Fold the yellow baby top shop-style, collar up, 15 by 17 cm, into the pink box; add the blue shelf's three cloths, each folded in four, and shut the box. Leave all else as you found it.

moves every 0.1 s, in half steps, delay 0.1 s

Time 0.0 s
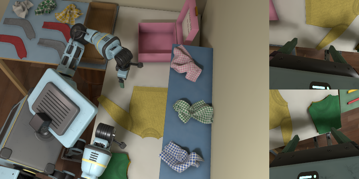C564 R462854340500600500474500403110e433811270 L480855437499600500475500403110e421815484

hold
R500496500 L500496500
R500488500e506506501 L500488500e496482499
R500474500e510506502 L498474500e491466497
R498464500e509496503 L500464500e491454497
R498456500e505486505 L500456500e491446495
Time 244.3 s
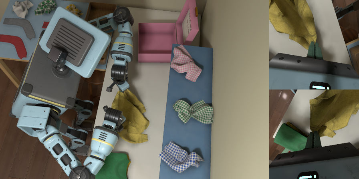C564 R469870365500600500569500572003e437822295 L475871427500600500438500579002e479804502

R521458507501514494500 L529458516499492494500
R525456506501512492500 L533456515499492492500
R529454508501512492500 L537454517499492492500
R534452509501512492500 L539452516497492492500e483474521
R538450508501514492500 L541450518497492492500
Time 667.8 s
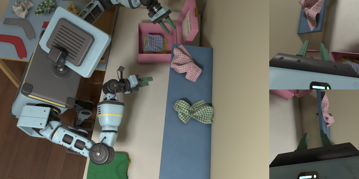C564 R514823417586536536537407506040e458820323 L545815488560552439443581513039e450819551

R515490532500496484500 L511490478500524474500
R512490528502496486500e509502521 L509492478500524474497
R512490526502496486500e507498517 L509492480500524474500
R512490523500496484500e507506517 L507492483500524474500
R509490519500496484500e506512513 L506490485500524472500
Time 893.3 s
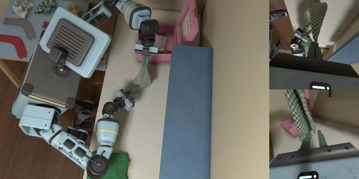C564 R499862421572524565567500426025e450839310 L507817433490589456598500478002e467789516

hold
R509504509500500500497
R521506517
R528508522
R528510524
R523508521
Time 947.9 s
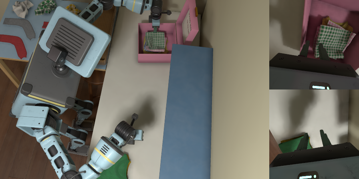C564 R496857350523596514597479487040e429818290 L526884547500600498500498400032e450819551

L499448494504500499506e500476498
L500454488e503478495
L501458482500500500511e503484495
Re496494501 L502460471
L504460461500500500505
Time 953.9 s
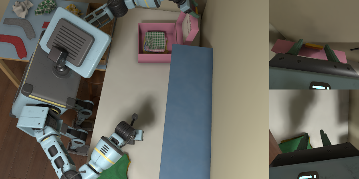C564 R496857350523596514597479487040e429817290 L584820527573568500500500400076e470805524

hold
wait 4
L500500500500500500497
L500500500500500500496
hold
L500500500500500500497
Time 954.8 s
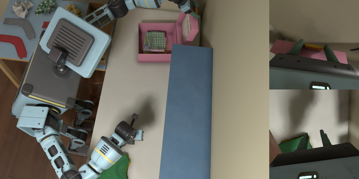C564 R496857350523596514597479487040e429817290 L584820527573568500500500400072e470806524

hold
L500500500500500500497
hold
L500500500500500500497
hold
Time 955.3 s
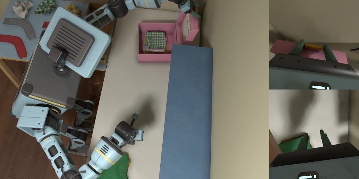C564 R496857350523596514597479487040e429817290 L584820527573568500500500400063e470806524

L500500500500500500497
hold
L500500502500500500497
hold
hold
L500500500500500500496
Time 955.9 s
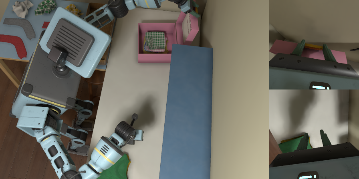C564 R496857350523596514597479487040e429817290 L584820527573568500500500400060e471806524

L500500500500500500508
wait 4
L494498501
L486496502
L478492501500500498500
L470490501
L462490500e465496546
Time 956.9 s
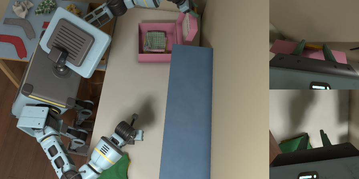C564 R496857350523596514597479487040e429817290 L581819527574567500501500400060e466806530

L456490501500502500500e465494546
L449490500
L447490500502502498500
L447492500
L447494500
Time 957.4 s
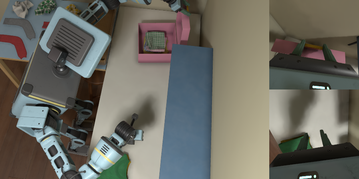C564 R496857350523596514597479487040e429817290 L569817527575566500501499400060e456807543

L447496500502502500500
L447498500502502498500
L445500500
L445504500
L448508502502502500500e460508528
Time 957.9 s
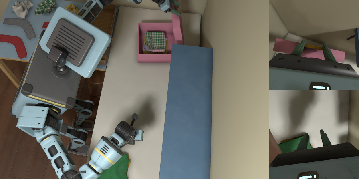C564 R496857350523596514597479487040e429817290 L556816526576565500501500400060e447810551

L450510502502502498500
L449510500
L449514500
L452514501502500500500
L454516501
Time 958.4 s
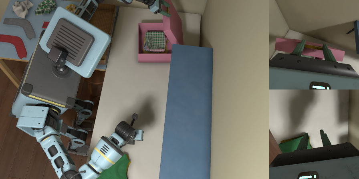C564 R496857350523596514597479487040e429817290 L541819527577564500501499400060e434815559

L460516500502502500500
L465512499
L480508499
hold
hold
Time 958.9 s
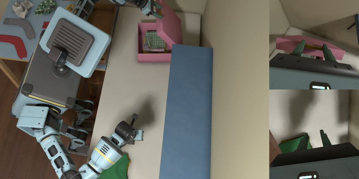C564 R496857350523596514597479487040e429817290 L533823527578563500500500400060e429818562

hold
hold
L488502500
L478508499
L467516499502502500500
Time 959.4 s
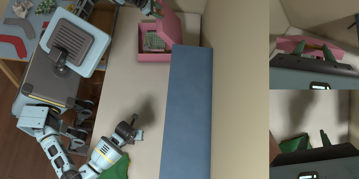C564 R496857350523596514597479487040e429817290 L531823527578563500500500400060e427819563

L462522500
L458526500
L457528498502502500500
L457532498502502498500
L457534498
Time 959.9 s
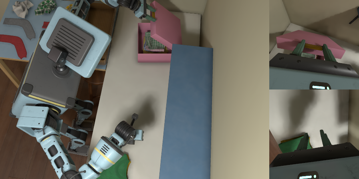C564 R496857350523596514597479487040e429817290 L522829527578562500500500400060e419824565

L460536500
L462536500
L464538500
L465540499500502500500e460526502
L467542499e462528500
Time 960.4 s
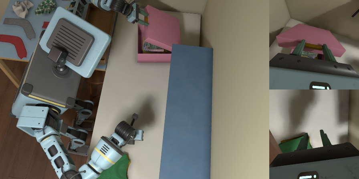C564 R496857350523596514597479487040e429817290 L511840527579561500500500400060e406831567

L471542498
L476542500502502500500
L476544500
L482538499500500500500
L484534498500500500500
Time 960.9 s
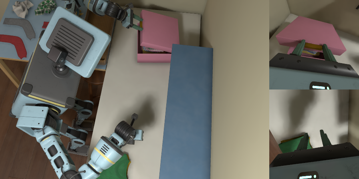C564 R496857350523596514597479487040e429817290 L504850527580561500500500400060e398835567

R500500500 L492520499
hold
hold
L496514499
L492526499
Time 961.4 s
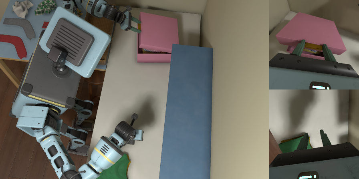C564 R496857350523596514597479487040e429817290 L502854527580560500500500400060e394836567

L488536500
L488538500e479516497
L490538500502502500500e481514497
L492536499
L494532499
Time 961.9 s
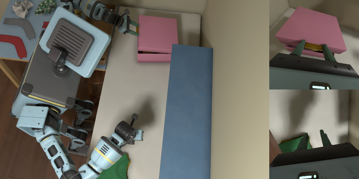C564 R496857350523596514597479487040e429817290 L499863527580560500500500400060e389839566

L496528499
L498524498
L500516498
L500512500
L500508500
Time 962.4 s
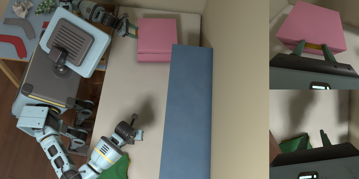C564 R496857350523596514597479487040e429817290 L497870527580560500500501400060e387839566

hold
hold
hold
L502504500
hold
L500506500
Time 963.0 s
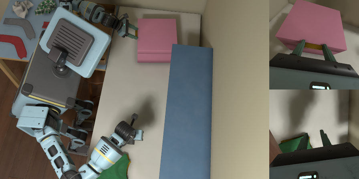C564 R496857350523596514597479487040e429817290 L497871527580560500499501400060e387839566

hold
hold
L500506500500500502490
hold
L502504500
hold
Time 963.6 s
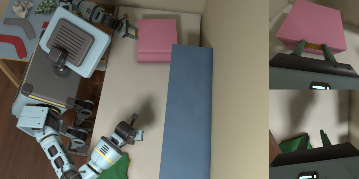C564 R496857350523596514597479487040e429817290 L497871527580560500499501400059e387839566

L500504500500500502504
hold
L502504500498498500521
L502502500
L502498500500500500514
L494490501501500504500
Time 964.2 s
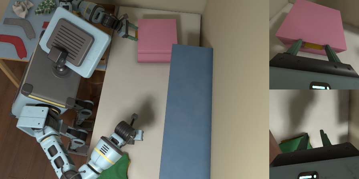C564 R496857350523596514597479487040e429817290 L497871527580560500500500400087e387839566

L484480500499500506508
L480470499499500508500
L480464499501500508504e496502499
L488462498502500510500
L497462496500500512503
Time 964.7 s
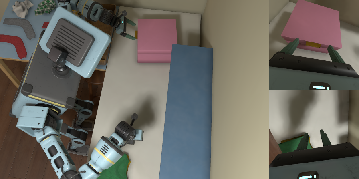C564 R496857350523596514597479487040e429817290 L493863526576565500500500400099e386838566

L505460493500500514500
L507458491500500514504
L507458491500500514500
L505462493500500514504
L503468493500500514500
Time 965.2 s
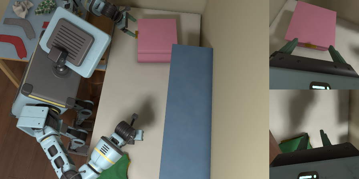C564 R496857350523596514597479487040e429817290 L494852524566575500500500400110e398833567

L503476495500500514500
L501488496
hold
L500500500
hold
L500498498
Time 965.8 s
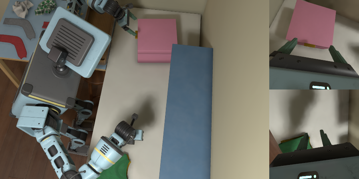C564 R496857350523596514597479487040e429817290 L494849523562579500500500400110e403831568

L495488483501502504500
L493478465501506506500
L490468451501508508500
L487462443501506508500
L486458437501506508500
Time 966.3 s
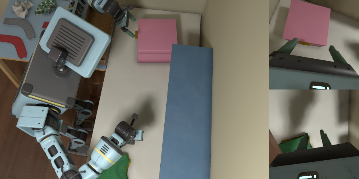C564 R496857350523596514597479487040e429817290 L492843513558582497495500400110e412826567

L488456435501508508500
L488458437501508508500
L489462443501508508500
L491470453501506506500e544464481
L493478465501506506500
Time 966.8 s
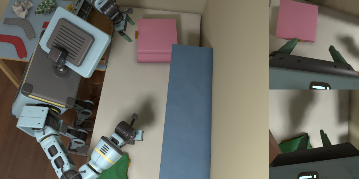C564 R496857350523596514597479487040e429817290 L489832497551586494488500401110e428817562

L495486481
L497496494498502502500
hold
hold
hold
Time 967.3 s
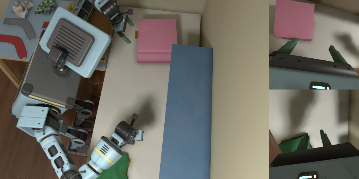C564 R496857350523596514597479487040e429817290 L489830495550587493487500401110e430815561

hold
hold
hold
hold
hold
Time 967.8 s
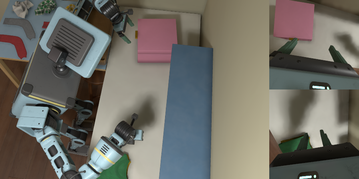C564 R496857350523596514597479487040e429817290 L489830495550587493487500401110e430815561

hold
hold
hold
hold
hold
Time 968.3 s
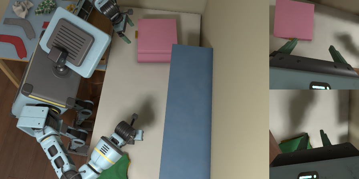C564 R496857350523596514597479487040e429817290 L489830495550587493487500401110e430815561

done
